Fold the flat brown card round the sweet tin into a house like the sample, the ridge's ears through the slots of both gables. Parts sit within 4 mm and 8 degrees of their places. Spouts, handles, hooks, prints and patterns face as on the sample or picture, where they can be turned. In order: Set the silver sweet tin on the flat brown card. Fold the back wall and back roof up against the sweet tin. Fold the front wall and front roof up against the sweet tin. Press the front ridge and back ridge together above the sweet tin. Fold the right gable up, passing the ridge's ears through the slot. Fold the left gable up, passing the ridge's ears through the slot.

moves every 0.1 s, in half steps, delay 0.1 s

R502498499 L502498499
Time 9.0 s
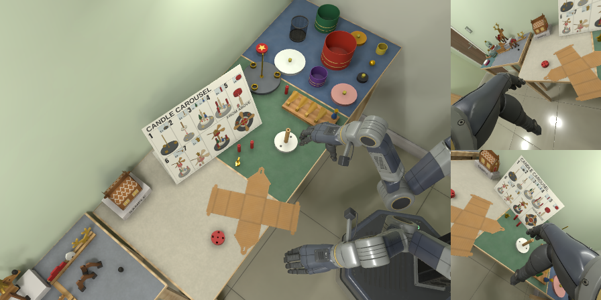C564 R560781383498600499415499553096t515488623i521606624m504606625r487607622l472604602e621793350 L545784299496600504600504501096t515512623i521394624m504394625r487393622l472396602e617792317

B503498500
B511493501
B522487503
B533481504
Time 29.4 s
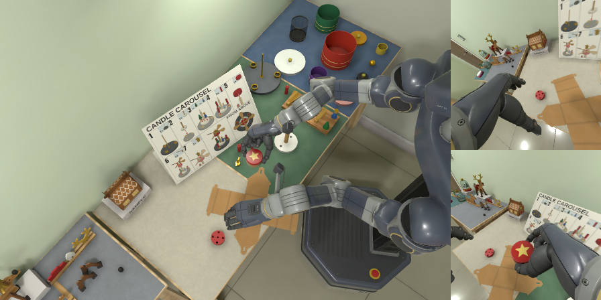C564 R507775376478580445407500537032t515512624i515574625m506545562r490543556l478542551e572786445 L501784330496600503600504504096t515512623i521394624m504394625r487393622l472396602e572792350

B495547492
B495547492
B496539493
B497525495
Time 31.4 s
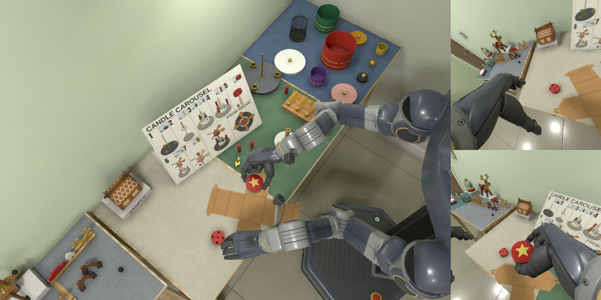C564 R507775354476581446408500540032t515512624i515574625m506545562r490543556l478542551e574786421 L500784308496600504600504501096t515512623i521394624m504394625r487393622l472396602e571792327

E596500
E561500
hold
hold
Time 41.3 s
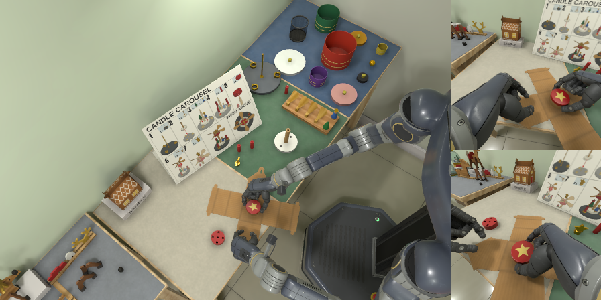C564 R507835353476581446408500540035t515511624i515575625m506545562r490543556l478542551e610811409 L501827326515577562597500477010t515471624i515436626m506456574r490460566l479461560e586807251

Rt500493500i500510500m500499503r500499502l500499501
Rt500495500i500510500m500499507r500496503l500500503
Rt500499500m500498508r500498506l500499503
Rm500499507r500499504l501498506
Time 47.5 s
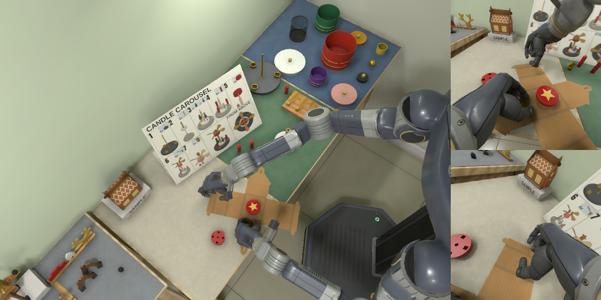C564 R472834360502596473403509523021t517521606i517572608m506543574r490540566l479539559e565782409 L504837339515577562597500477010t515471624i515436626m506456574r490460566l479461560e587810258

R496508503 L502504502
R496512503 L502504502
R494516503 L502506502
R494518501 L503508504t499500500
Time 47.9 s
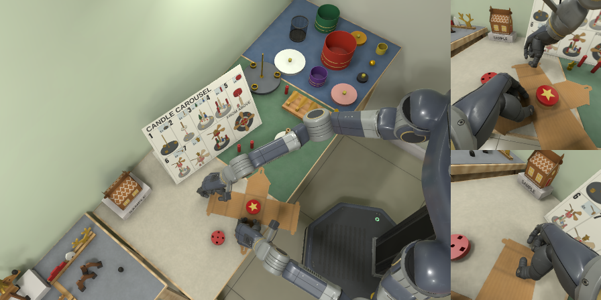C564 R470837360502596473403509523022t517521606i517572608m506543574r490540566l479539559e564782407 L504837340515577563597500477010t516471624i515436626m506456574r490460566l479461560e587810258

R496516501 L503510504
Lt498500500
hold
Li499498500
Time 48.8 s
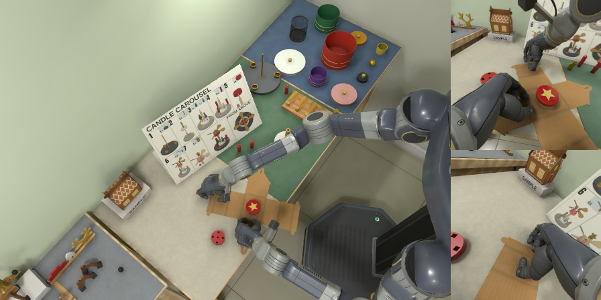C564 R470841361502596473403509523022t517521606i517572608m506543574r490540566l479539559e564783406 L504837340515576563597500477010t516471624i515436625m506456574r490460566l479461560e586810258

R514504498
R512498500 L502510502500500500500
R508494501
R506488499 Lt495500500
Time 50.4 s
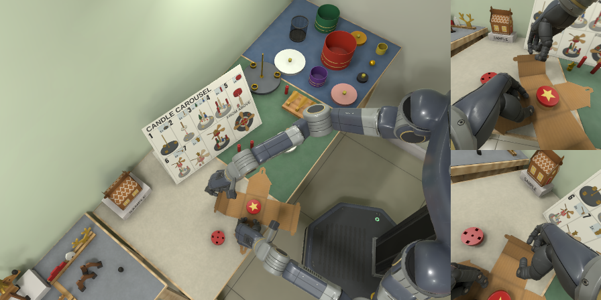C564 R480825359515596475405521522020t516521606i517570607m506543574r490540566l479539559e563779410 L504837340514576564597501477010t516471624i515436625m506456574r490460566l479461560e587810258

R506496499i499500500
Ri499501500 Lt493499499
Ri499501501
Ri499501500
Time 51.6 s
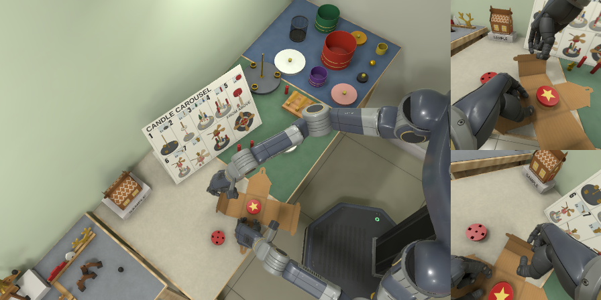C564 R483823358520595476406526522018t517525606i516573608m506543574r490540566l479539559e562778410 L504837340515576564597500477010t516471624i515435626m506456574r490460566l479461560e587810258

R531492493503498483500t500501500i500500499
R529494491502498486500t500501500e493488497
R523500494502498489500t500498500i500498500 Li499500499
R510510500502500498500t500500499i501495499m500500498r500500498l500500499
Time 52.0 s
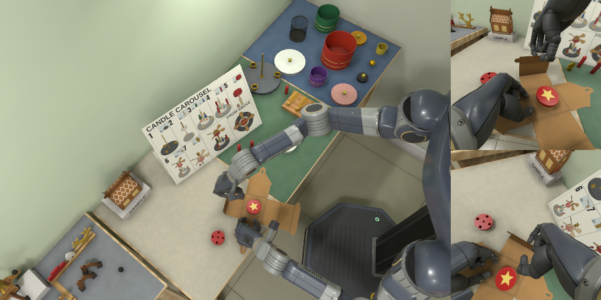C564 R489821356531593478409535521017t517527606i517573607m506543574r490540566l479539559e561776409 L504837340515576564597500477010t515471624i515435626m506456574r490460566l479461560e587810258

R498520500501500508500m500500497r500500497l500500497
R494520503505500517500t500502499i500496499m500500497
R496516503507500527500t500502500i500497500m500500497r500501498 Li500500501
R496512501507500531500t500502500 Li500500501
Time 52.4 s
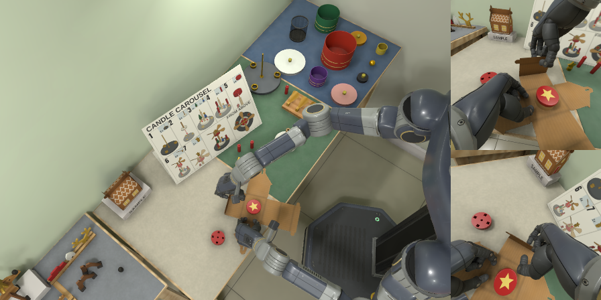C564 R489825357523595481406527522014t517527605i517568606m506543571r490540563l478539557e562778410 L504837340515576563597500477010t515471624i515436625m506456574r490460566l479461560e587810258

R496510501507500529500t500503500i500497500r500501499l501501499
R496508501506500523500t501504499i501497499m500500498r500500498 Li500500499
R498504500503500518500t501504499i501496499r500500498l500501498 Li500499499
R500502500502500510500t501505499i501496499m500500498
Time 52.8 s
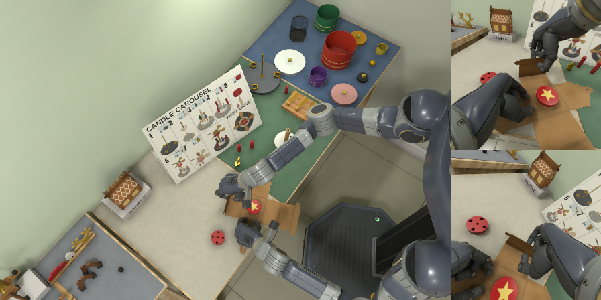C564 R487827357503599485403506523009t517531605i518565606m506544569r490541561l479540556e568783413 L504837340515576563597500477009t515471624i515437625m506456574r490460566l479461560e587810258

Rt500504499i500496499r500501498
Rt500505499i500495499m500501498l500500499
Rt500505499i500495499
Rt501505499i501495499m500501498r499500499l500500499
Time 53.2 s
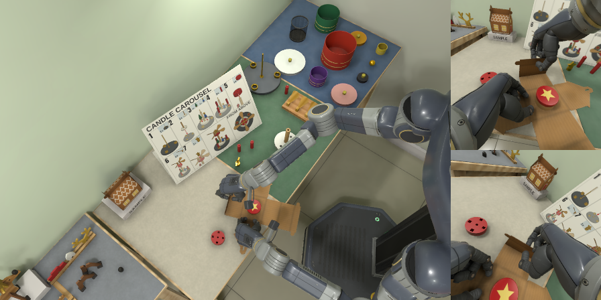C564 R487828357500599486403503523001t518536604i518560605m506544567r490542559l478540554e569785414 L504837340515576563597500477010t515470624i515436625m506456574r490460566l479461560e587810258

Rt501505498i501495499r499500498l500501498
Rt501505498i501494499m500500499r500501498 Lt492499500
Rt500505498i501494498m500500499
Rt500506498i501494498r500501499
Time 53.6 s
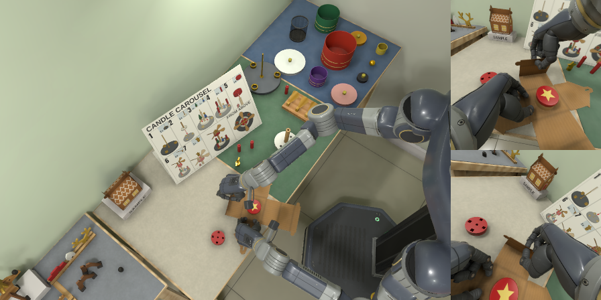C564 R487828357500599486403503523000t519541603i519556605m506545565r490542557l478541552e569785414 L504837340515576563597500477010t515470624i515436625m506456574r490460566l479461560e586810258

Rt500507497i501493497m500500498l501500499
Ri501492497r500500499
L502512502t492499499
Rt501507497i502491496
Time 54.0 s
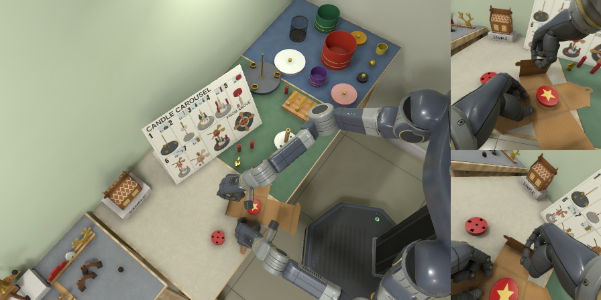C564 R487828357500599486403503523000t518542604i519555606m506544563r490543557l479541551e569785414 L504837340515576563597500477010t515470625i515436625m506456574r490460566l479461560e586810258

R502498500t501508496m500501500
R504492499499500494500e490488504
R508482499496500487500t500509496i500491495
R516474497495500481500 Lt492500499
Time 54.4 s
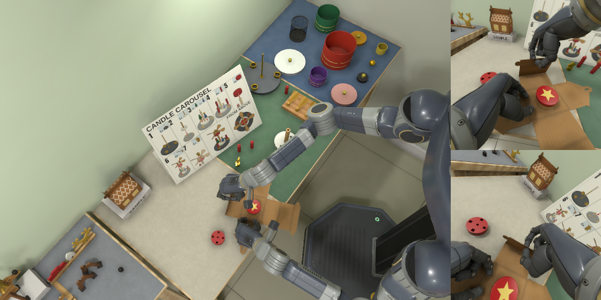C564 R487826357503599485403507523000t519542604i521555607m506545563r490543556l479541551e568784414 L504837340515576563597500477009t515470625i515436625m506456574r490460566l479461560e586810258

R522472496494500479500
R530474495494500479500
R535482494497500480500
R537488492497500484500
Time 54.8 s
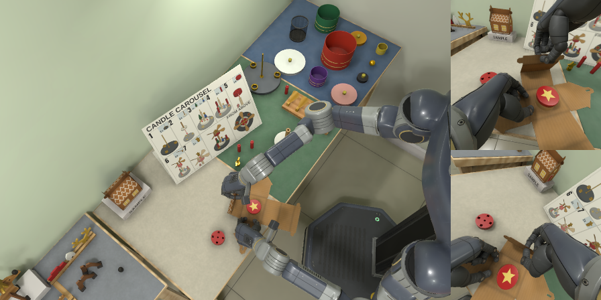C564 R493821356518596481405522523000t517542605i519555607m506545563r490543556l479541551e565780414 L504837340515576563597500477010t515470624i515436625m506456574r490460566l479461560e586810258

R539496491498500488500
R541504491498500490500
R539510493498500490500e511508506
R537518494499500492500e511510506 Lt491500499
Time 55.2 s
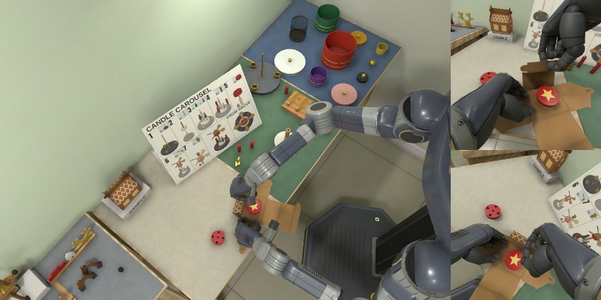C564 R502820353526594480407531522000t518542605i519555607m506545563r490543556l479541551e566781414 L504837340515576563597500477010t515470624i515436625m506456574r490460566l479461560e586810258

R534520494499500494500
R526518496497500494500
R518514499
R508508501500500498500
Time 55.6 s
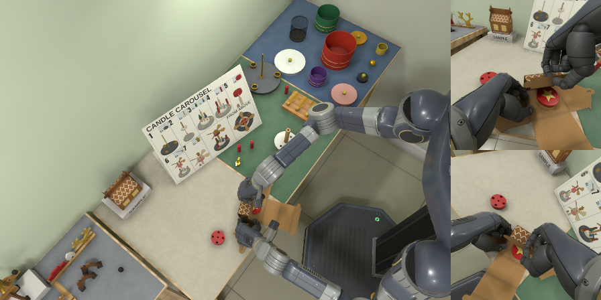C564 R509824352531593478409535522000t518542605i519555607m506545563r490543556l479541551e569784415 L504837340515576564597500477010t515470624i515436625m506456574r490460566l479461560e586810258

R502502502
Lt491501500
hold
hold
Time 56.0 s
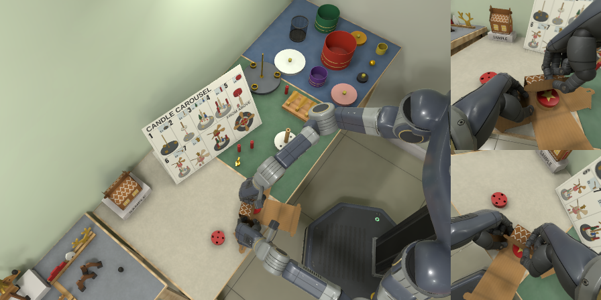C564 R510824352531593478409536522000t518542605i519555607m506545563r490543556l479541551e569785415 L504837340515576564597500477010t515470624i515436625m506456574r490460566l479461560e586810258

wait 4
R485490507499500494500t502507496
R469478511498500486500t501503498i501496498
R460472513495500483500t500499500i500501500
R453472512495500483500t499498500i500502500
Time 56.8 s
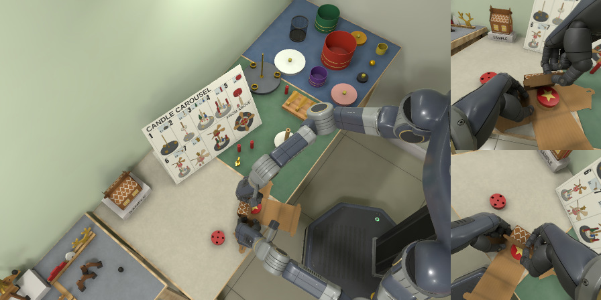C564 R507822353536591478411541521000t519542605i519555607m506545563r490543556l479541551e566782413 L504837340515576564597500477010t515470624i515436625m506456574r490460566l479461560e586810258

R451478512495500483500t499497500i499504500
R451484510495500483500t499496500i499504500 Lt491501499
R449486511496500489500t499489501i498510500m500499504r500499502l500499501
R453484510t499484501i498515501m500498507r500498506l500498505
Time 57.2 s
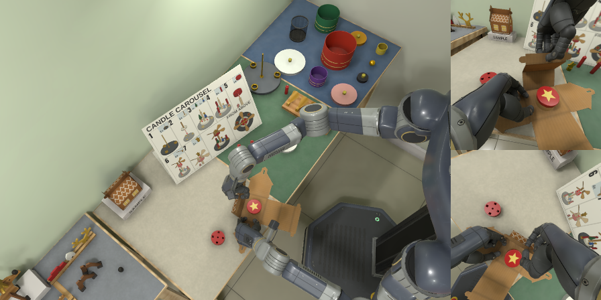C564 R496817355549583474418554519000t518539605i518558607m506545563r490543556l479541551e558773407 L504837340515576564597500477010t515471624i515436625m506456574r490460566l479461560e586810258

R467478508498502514500m500498507 Lt491501500
R483470505501504530500t499491500i499506500m500499507r500499503l500499503e512504536
R491466506502504536500r500500502l500500502
R498470502500504536500r500500502
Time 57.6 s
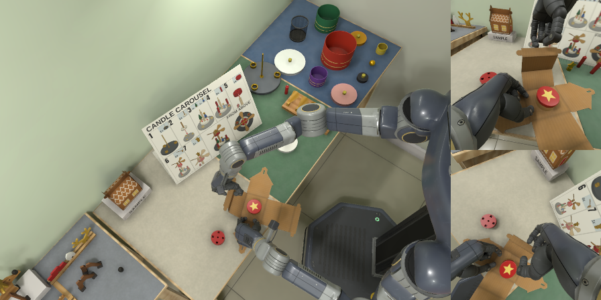C564 R488812357541587473414546520019t517523606i517572608m506543571r490541562l478539556e556769407 L504837340515576564597500477010t515471624i515436625m506456574r490460566l479461560e586810258

R522480498502504534500m500501502r500500503l501500502
R549488492501502532500
R571496488502500534500m500500501r500500502l500500502
R586502483502500534500l500500502e561554538
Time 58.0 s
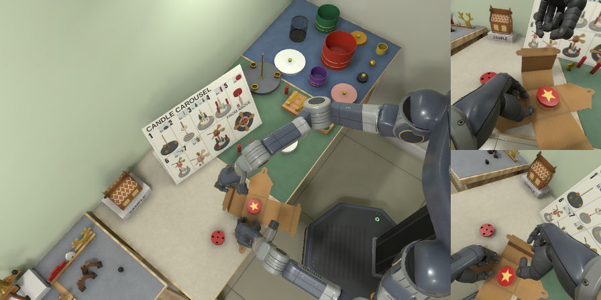C564 R492808356515595474405521523021t516522606i517572608m506544574r490541564l479539558e564776416 L504837340515576564597500477010t515471625i515436625m506456574r490460566l479461560e587810258

R596514478503500528500e562554528 Lt492502500
R599528475501500520500e563556514
R597540475502498512500e562554506
R593548476501498508500e559548500
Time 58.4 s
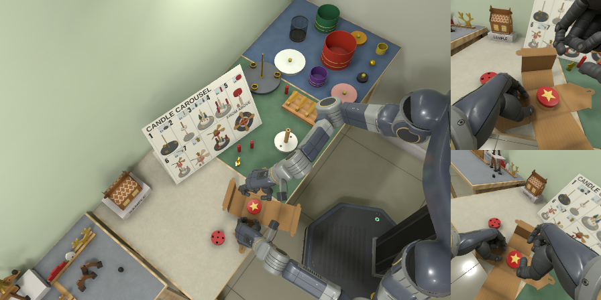C564 R511811352493597475403499523021t516522606i517572608m506543575r490541566l479539560e578789423 L504837340515576564597500477010t515470625i515436625m506456574r490460566l479461560e586810258

R589550475501500506500e558544496
R589550475503500504500e558538494
R587552477503500504500e556532497 Lt492502499
R581554478501500504500e549522502
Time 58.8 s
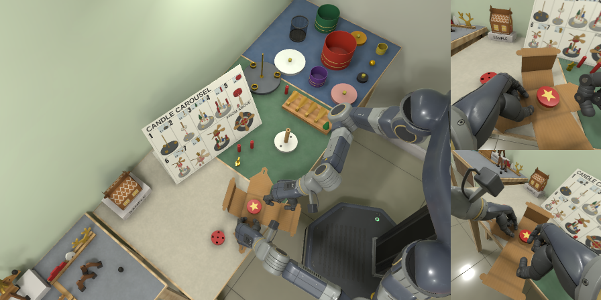C564 R532822347488596476403494523021t516522606i517572608m506543574r490541566l479539560e592799422 L504837340515576564597500477010t515471625i515436625m506456574r490460566l479461560e586810258

R558558484e534510506
R533562490e518502509
R514554498502498500500
R502540500
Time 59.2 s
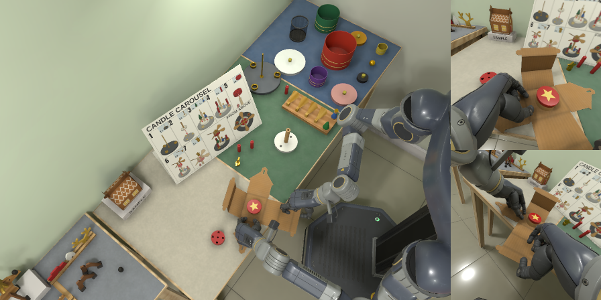C564 R544835343486596476403491523021t516522606i517572608m506543574r490541566l479539560e600802423 L504837340515576564597500477010t515471624i515436625m506456574r490460566l479461560e586810258

R498520500500500500500 Lt493502500
R500506500
hold
Lt493502501
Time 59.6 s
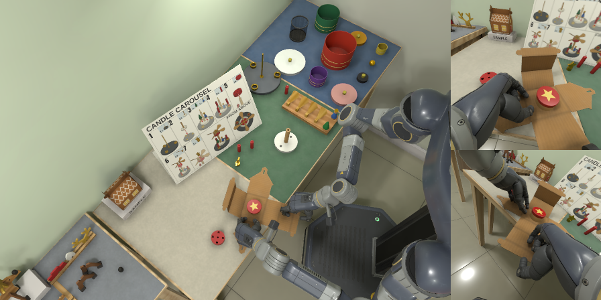C564 R545840343486596477403491523021t516522606i517572608m506543574r490541566l479539560e601802424 L504837340515576563597500477010t516471624i515436625m506456574r490460566l479461560e586810258

Lt496500500i500501500
Lt499489497i501510497m500500498r500500498l500500498
Lt501480493i503519493m500500497r500500497
R500498500 Li503518494m500500497l501500497
R500498500 Lt497508502i498491503m500500502r500500501l500500501
Lt497514504m500500502
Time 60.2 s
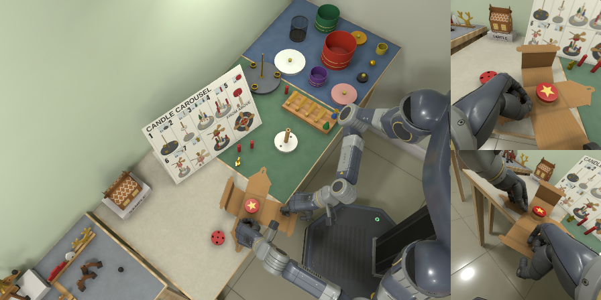C564 R544840343486596477403491523021t516522606i517572608m506543574r490541566l479539560e601802424 L504838340515576563597500477000t518459621i517448621m506456572r490460564l479461558e587810258

Ll500500502
Lt496511503i498490503m500500501r500500501
R495504497500504500500 Lt496509502i499490502
R488510492500512500500 Lt495509502i498489503
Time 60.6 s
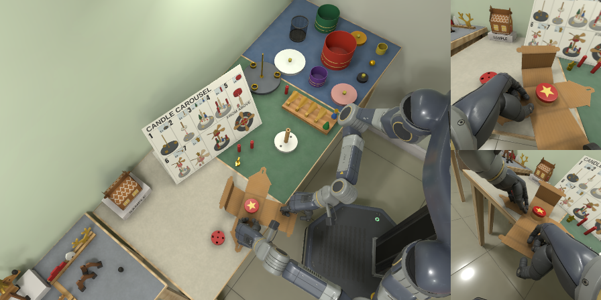C564 R544840343486596477403491523021t516522606i517572608m506543574r490541566l479539560e601802424 L504838340514576563597501477003t518467623i516442624m506456574r490460566l479461559e587810258

R486510490500514500500 Lt495509501i498490502
R485508494500510500500 Li498491502
R486502500 Lt494507501i498491501
R488496502500502500500i500501500
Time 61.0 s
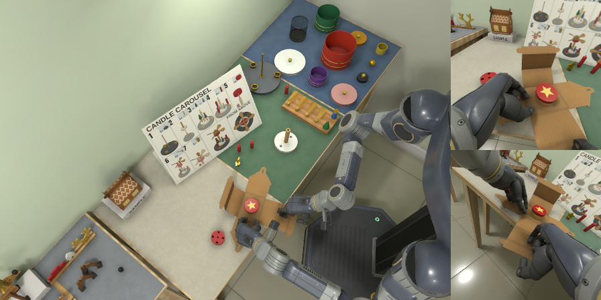C564 R541842341484596478405491531021t516522606i517572607m506543574r490541566l479539560e602806418 L504837340514576564597501477010t517471624i515437625m506456574r490460566l479461559e587810258

R492490501 Li498491501
R494486503 Lt494506501
R494480503 Li499494501
R492474503 Li499495501
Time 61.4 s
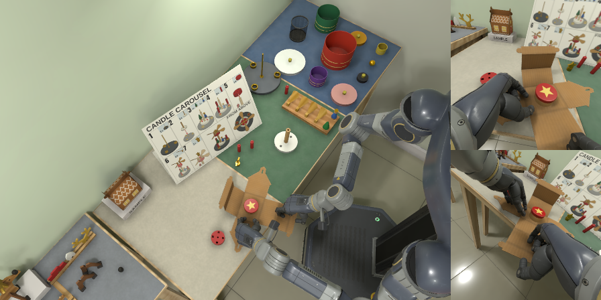C564 R540840342484596478405492531023t516520607i517573607m506543574r490541566l479539560e601806417 L504837340514576564597501477011t516471625i515434626m506456574r490460566l479461559e587810258

R492470503t501502499 Li499496501
R489468504500500502500 Lt494507500
R485468507503500504500 Lt493507500i499497501
R483468507505500505500
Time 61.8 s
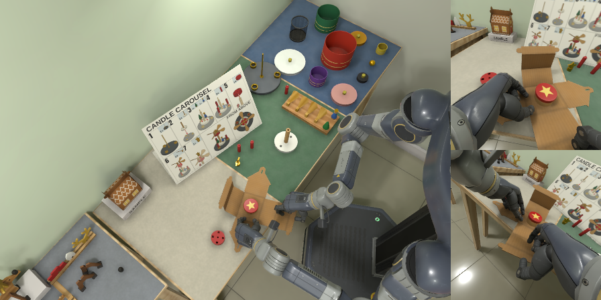C564 R538834342484596478405491531023t516520607i517573607m506543574r490541566l479539560e600806416 L504837340514576564597501477011t516471625i515433626m506456574r490460566l479461559e587810258

R481470507508502509500 Li499498500
R479470508508502511500e475492498 Lt493505500
R479474508510500512500t500502500 Li499498500
R477478508510500512500t500502500 Lt493504500i499499500
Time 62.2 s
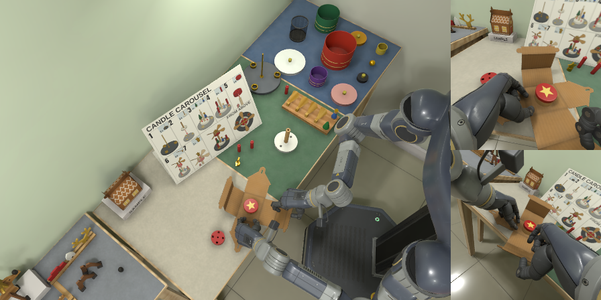C564 R534828344478596483406484531022t517521606i517573607m506543574r490541566l479539560e596805415 L504837340514576564597501478012t516472624i515434626m506456574r490460566l479461559e587810258

R483484507508502509500
R492492503 Li499500500
hold
Lt493503500
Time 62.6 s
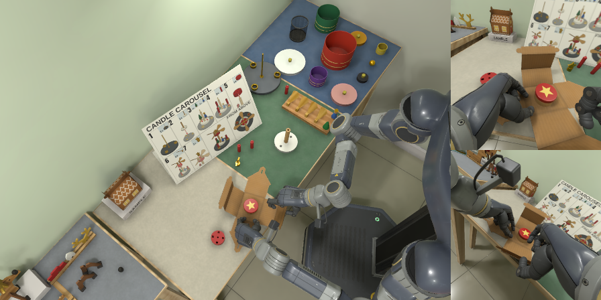C564 R530824345472595488408477531021t517522606i517573607m506543574r490541566l479539560e593804415 L504837340514576564597501477012t515472624i515434626m506456574r490460566l479461559e586810258

Rt499501500 Li500501500
Lt493502501
R500500500t499500500i500496500 Li500502500
R492496503503500504500t500499500i501495500
R483490505508500509500 Lt492502500
R475490508510502510500i501495500 Li500502500
R471492511510502512500i500495500
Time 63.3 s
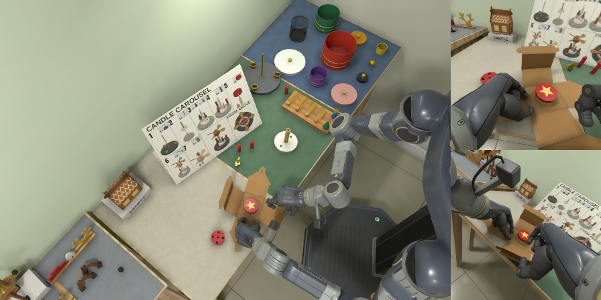C564 R528823346469595491409473530019t517522606i517568607m506543574r490541566l479539560e592803415 L504837340514576564597500477011t516471625i515435626m506456574r490460566l479461559e586810258

R471494511508502513500i500495500 Li500501499
R477500508508502509500i500495500 Lt491502499
R492510503502500502500i501495500
R504520499499500494500i501495500e500498502 Lt491502499i500499500
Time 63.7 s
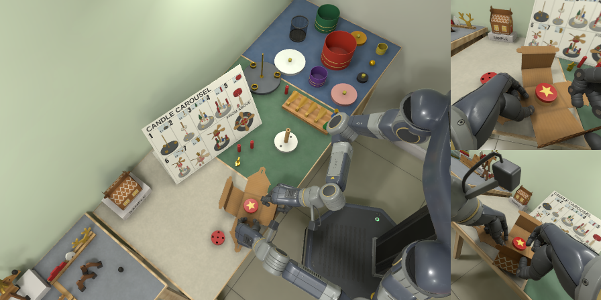C564 R522822348461592498412464530017t517521606i518563608m506543574r490541566l479539560e589802414 L504837340515576564597500477010t516471625i515437625m506456574r490460566l479461559e586810258

R506520499495500483500i501495500
R506518499492500475500i500495500
R506514499489500471500i500495500
R506510499491500471500i500495500
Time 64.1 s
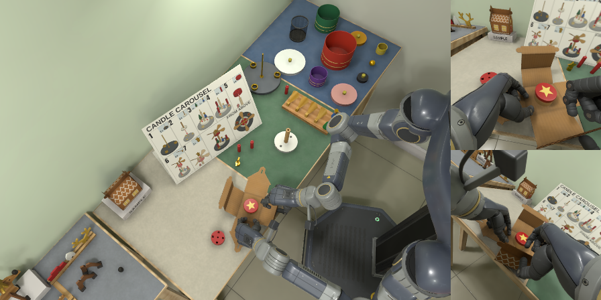C564 R523826348472596495408475531014t517521606i519557608m506543574r490541566l479539560e589802414 L504837340515576564597500477010t516471624i515436625m506456574r490460566l479461559e586810258

R506506499492500475500i501495500 Lt491501499
R506504497493500481500t500503500i501498499m500500499l500500499
R502502500496500490500t500507498i501496496m500500497r500500498l500500498
Rt501511497i502493494r500500497l501500497
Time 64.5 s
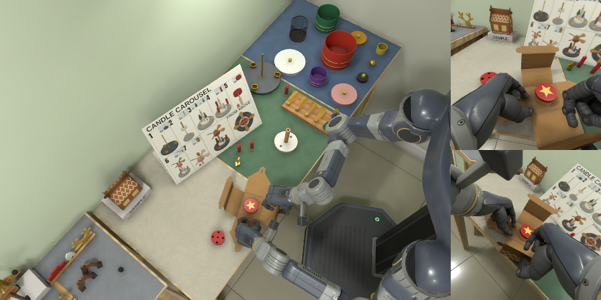C564 R525828347491599488405495532011t517522606i519552608m506543574r490541566l479539560e588802412 L504837340515576563597500477010t515471624i515436625m506456574r490460566l479461559e586810258

Rt501510497m500500497
Rt501510498i500492497m500500497r500500497l501501497
Rt501510497i500494499m500500497r500500497 Lt490501500
Rt501510496i500492497m500500497l500500498
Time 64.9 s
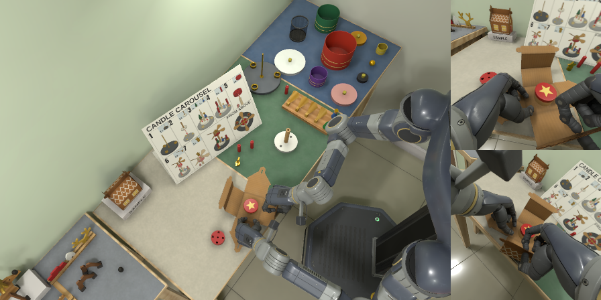C564 R525828347492599488405496532000t518532605i522546603m506543570r490541563l479539556e588802412 L504837340515576563597500477010t515471624i515436625m506456574r490460566l479461559e586810258

Rt500511495i501491495m500500497r500500497l500500498
Ri502490493m500500497l500500498
Rm500500497r499501497l500501498
Rm500500497l500501498
